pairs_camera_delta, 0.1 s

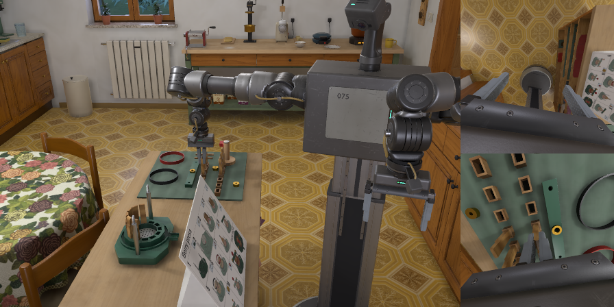R -124 30 1927, 1 91 42, -100 -2 8, 9. L 367 148 977, 2 91 42, -94 -12 31, 110. Base. Camera 932, -2 -91 -42

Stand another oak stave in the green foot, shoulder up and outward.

R: position x=+0 y=-1 z=+0 rotation rx=+0.0 ry=+0.0 rz=+0.0 grip=-9 | L: position x=+0 y=+0 z=+0 | base forward=+0 left=+0 turn_left=+0.0
